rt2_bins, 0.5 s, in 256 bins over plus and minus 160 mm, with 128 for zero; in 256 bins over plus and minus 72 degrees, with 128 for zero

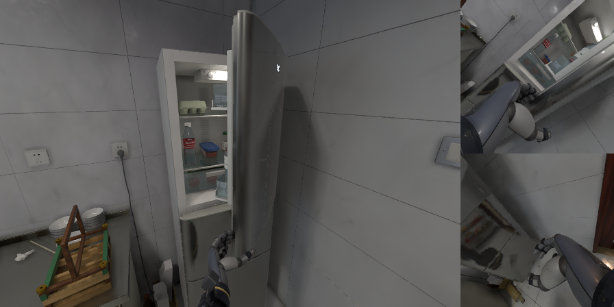R 426 -154 136, 37 77 -52, 82 -54 -21, 40, tips 15 20 124, 24 75 125, 6 74 125, -10 40 66, -22 39 59. L 557 93 348, 84 -54 1, -54 -84 0, 74, tips 15 -2 124, 21 -92 125, 4 -90 125, -13 -92 121, -27 -91 109. Base. Head 13 17. Camera 141 21 754, 93 22 -29, 23 -97 0

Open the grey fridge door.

0 128 128 128 128 128 128 148 128 128 128 128 128 128 128 128 128 128 128 128 128 128 128 115 53 128 129 128 125 57 128 128 128 128 128 128 128 126 128 128 128 128 128 128 128 128 128 128 128 128
